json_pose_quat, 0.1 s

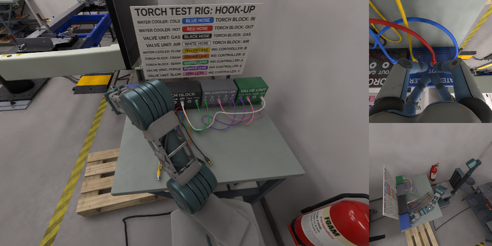R 683 338 114, 68 -1 -73, 53 69 50, 16, tips 0 -22 156, 22 0 155, 0 13 151, -12 0 151. Base. Head -6 49. Camera 18 156 687, 66 -7 -75, -10 -100 0
{"arm": {"position": [0.683, 0.338, 0.114], "rotation": [0.339, 0.369, 0.853, 0.144], "gripper": 0.016, "thumb": [0.000, -0.022, 0.156], "index": [0.022, 0.000, 0.155], "middle": [0.000, 0.013, 0.151], "ring": [-0.012, 0.000, 0.151]}, "base": [0.000, 0.000, 0.000], "head": [-0.100, 0.849]}

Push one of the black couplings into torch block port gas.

{"arm": {"position": [0.646, 0.313, 0.137], "rotation": [0.294, 0.448, 0.832, 0.141], "gripper": 0.027, "thumb": [0.000, -0.025, 0.157], "index": [0.025, 0.000, 0.157], "middle": [0.000, 0.023, 0.156], "ring": [-0.022, 0.000, 0.156]}, "head": [-0.101, 0.849]}
